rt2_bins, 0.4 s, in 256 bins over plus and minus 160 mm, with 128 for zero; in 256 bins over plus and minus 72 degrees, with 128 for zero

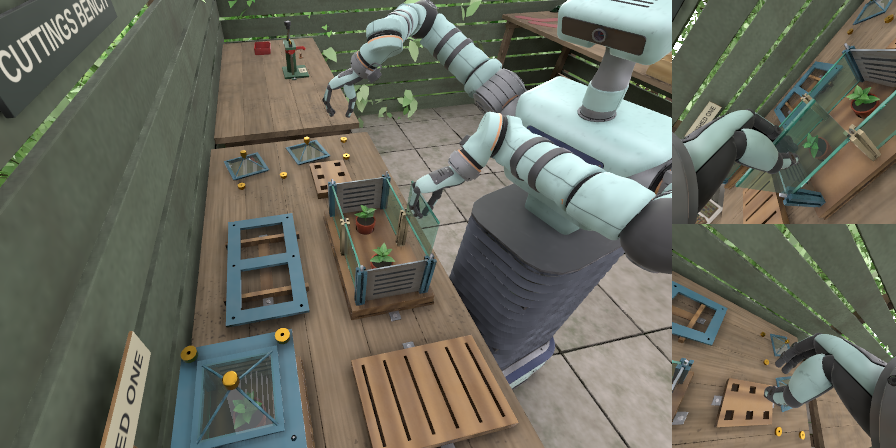R 476 -382 292, 0 0 -100, 71 -70 0, 29, tips 13 19 104, 20 60 105, 6 60 105. L 458 -41 210, 7 0 -100, -96 28 -6, 0, tips 13 -31 105, 20 -44 106, 6 -43 106. Base. Camera 860 359 690, -32 -65 -69, -89 45 -1

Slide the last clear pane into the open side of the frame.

0 128 128 128 128 128 128 164 128 128 128 128 128 128 128 128 128 128 128 97 128 128 128 255 128 128 128 128 128 128 128 128 128 128 128 128
